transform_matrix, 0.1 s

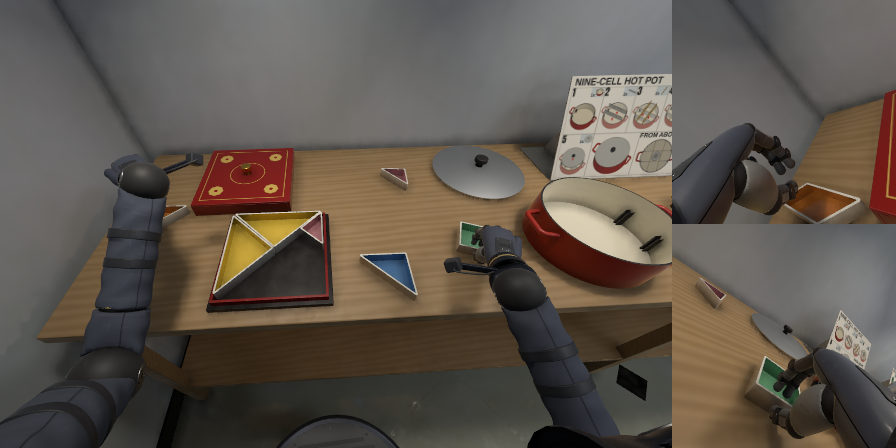R 485 -394 32, 42 -19 -88, 80 -37 47, 16, tips 15 31 125, 24 62 125, 6 62 126, -10 40 66, -21 39 60. L 683 388 135, 36 30 -88, -68 -56 -47, 13, tips 15 -33 124, 24 -61 126, 7 -61 126, -10 -40 66, -21 -40 59. Base. Camera 129 -9 560, 67 -7 -74, -11 -99 0
right matrix: 0.420 0.802 0.425 0.485 0.907 -0.373 -0.193 -0.394 0.004 0.467 -0.884 0.032; gripper: 0.016; thumb: 0.015 0.031 0.125; index: 0.024 0.062 0.125; middle: 0.006 0.062 0.126; ring: -0.010 0.040 0.066; little: -0.021 0.039 0.060
left matrix: 0.641 -0.679 0.358 0.683 -0.767 -0.565 0.304 0.388 -0.005 -0.470 -0.883 0.135; gripper: 0.013; thumb: 0.015 -0.033 0.124; index: 0.024 -0.061 0.126; middle: 0.007 -0.061 0.126; ring: -0.010 -0.040 0.066; little: -0.021 -0.040 0.059
base: 0.000 0.000 0.000

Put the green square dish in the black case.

right matrix: 0.420 0.801 0.426 0.485 0.907 -0.373 -0.194 -0.394 0.004 0.468 -0.884 0.027; ring: -0.010 0.040 0.065; little: -0.021 0.039 0.059
left matrix: 0.641 -0.679 0.358 0.683 -0.767 -0.565 0.304 0.388 -0.004 -0.469 -0.883 0.135; gripper: 0.014; index: 0.024 -0.061 0.125
